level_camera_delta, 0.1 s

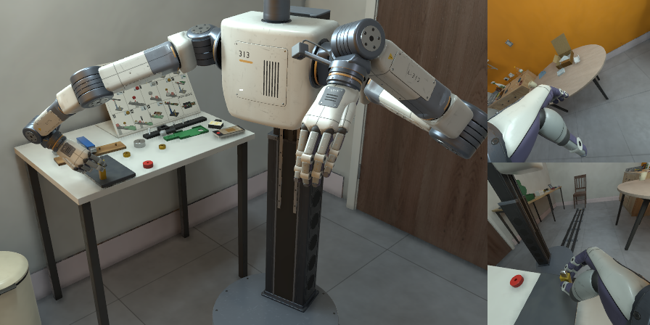R -475 769 1533, 54 71 45, 62 3 -78, 8, tips 17 34 124, 23 57 125, 7 58 125, -10 43 56, -22 42 51. L 127 408 816, 0 100 0, 53 0 84, 96, tips 15 12 123, 21 -106 124, 4 -106 125, -13 -107 122, -28 -104 102. Base. Camera 841, 0 45 90, 100 0 0

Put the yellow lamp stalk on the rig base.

R497512501500500501492t506545473i496474487m498479488r500499500l500499500 L497500501500500500500 B500500500
